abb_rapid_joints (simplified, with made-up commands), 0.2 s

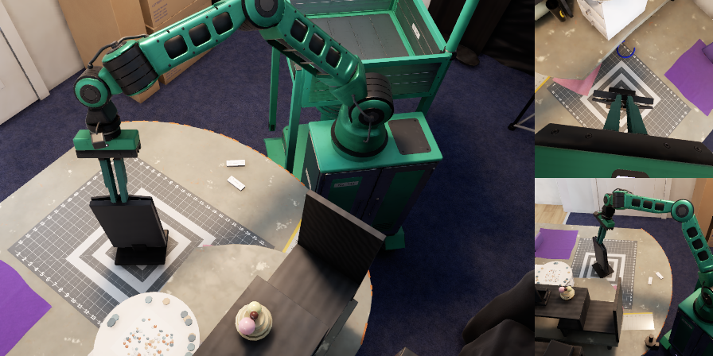R joints -78 -44 -126 68 38 63 89, 508 -751 153, 36 -4 -93, -11 -99 0, 13. Camera 1112 -506 1044, -56 10 -82, 14 99 2
MoveAbsJ [-78.4,-43.9,-125.9,68.2,37.6,62.6,89.1], v10, fine, tool0;
g_MoveTo 12.7;

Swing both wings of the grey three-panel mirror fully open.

MoveAbsJ [-77.0,-43.7,-125.3,69.2,37.4,62.5,88.8], v60, fine, tool0;
